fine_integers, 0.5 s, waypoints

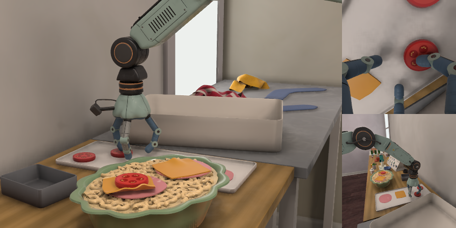R 643 50 22, 0 -1 -100, 24 -97 1, 62, tips 0 -39 141, 34 20 141, -34 20 141. Base. Camera 56 1044 385, 42 -88 -23, -90 -43 0
64343,4971,2205,31117,3765,-70,6199,0,-3881,14144,3399,1987,14120,-3354,1954,14096,0,0,0

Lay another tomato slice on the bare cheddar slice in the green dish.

68341,3798,2290,31142,3758,-183,6141,0,-3865,14141,3436,1937,14069,-3348,1942,14104,-21,0,0
